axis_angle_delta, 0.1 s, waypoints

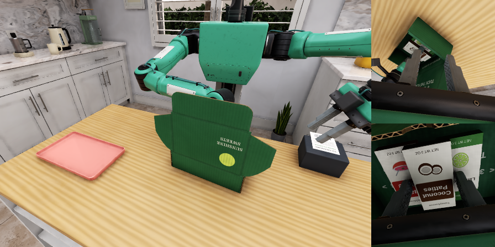R 637 48 36, 14 -2 -99, 12 99 0, 66. L 639 318 210, -6 -50 -86, 92 31 -25, 35. Base. Camera 1108 124 471, -79 -29 -53, -35 94 0

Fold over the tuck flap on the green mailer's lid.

right position: -0.1 0.4 6.9; rotation: 0.60 -0.77 0.24 0.3; gripper: 4.1
left position: 2.3 -2.7 0.6; rotation: -0.59 -0.46 -0.66 8.0; gripper: 4.0
base: 0.0 0.0 0.0
